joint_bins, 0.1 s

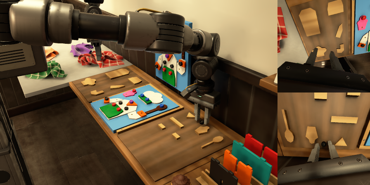R joints 80 18 -109 54 -67 5 104, 625 -250 28, 0 -1 -100, -42 91 0, 29. L joints 104 37 -124 137 -64 -10 -12, 365 262 149, 0 0 -100, -28 -96 0, 41. Torso joints 893. Base. Camera 153 -964 607, 27 83 -48, 94 -34 -6

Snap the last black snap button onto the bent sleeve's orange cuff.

128 128 127 128 129 128 128 67 128 128 128 128 128 128 128 94 128 128 128 128
